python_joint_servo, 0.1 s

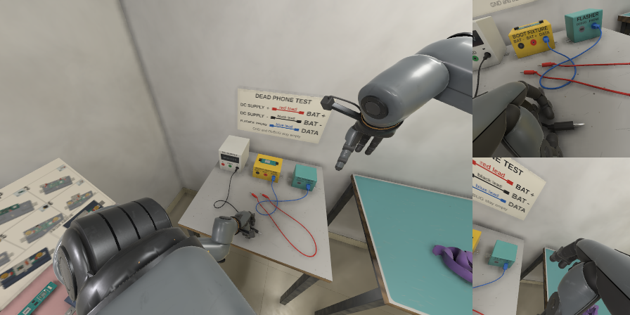R joints 101 35 -67 84 -110 88 -111, 558 88 424, 0 0 -100, 100 0 0, 96, tips 17 -13 122, 29 106 123, 6 107 125, -18 107 121. L joints -28 47 -32 118 -21 -43 104, 383 251 -1, 20 -33 -92, -83 -56 2, 10, tips 18 -28 107, 26 -66 109, 6 -43 74, -13 -41 67. Torso joints 736. Base. Head 46 41. Camera 108 61 699, 53 55 -65, 72 -69 0
right.servo_j([1.763, 0.619, -1.177, 1.459, -1.924, 1.528, -1.939])
right.gripper.move(0.096)
right.move_thumb(0.017, -0.013, 0.122)
right.move_index(0.029, 0.106, 0.123)
right.move_middle(0.006, 0.107, 0.125)
right.move_ring(-0.018, 0.107, 0.121)
left.servo_j([-0.496, 0.813, -0.562, 2.066, -0.364, -0.757, 1.809])
left.gripper.move(0.010)
left.move_thumb(0.018, -0.028, 0.107)
left.move_index(0.026, -0.066, 0.109)
left.move_middle(0.006, -0.043, 0.074)
left.move_ring(-0.013, -0.041, 0.067)
torso.move(0.736)
base.move(0.000, 0.000, 0.000)
head.move(0.805, 0.708)

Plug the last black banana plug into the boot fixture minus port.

right.servo_j([1.763, 0.618, -1.177, 1.457, -1.924, 1.528, -1.941])
left.servo_j([-0.496, 0.811, -0.563, 2.062, -0.366, -0.756, 1.810])
left.gripper.move(0.005)
left.move_thumb(0.018, -0.032, 0.108)
left.move_index(0.026, -0.061, 0.109)
left.move_middle(0.006, -0.044, 0.074)
left.move_ring(-0.013, -0.040, 0.066)
